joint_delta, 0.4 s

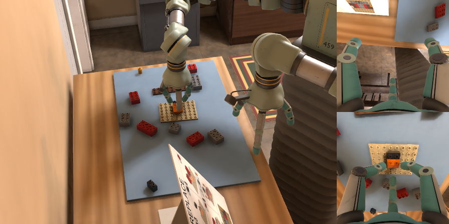R joints 74 69 -85 113 -131 102 80, 417 -381 63, -1 -2 -100, -38 92 -1, 37, tips 0 -26 147, 24 14 146, -22 13 147. L joints 100 12 -85 91 -121 120 -52, 482 -2 245, 0 0 -100, 0 -100 0, 142, tips 0 82 147, 71 -41 147, -71 -41 147. Torso joints 392. Base. Camera 1209 457 1066, -49 -55 -67, -72 69 -4

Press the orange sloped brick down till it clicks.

R493513504505508488497474t500514500i488493500m511494500 B500500500
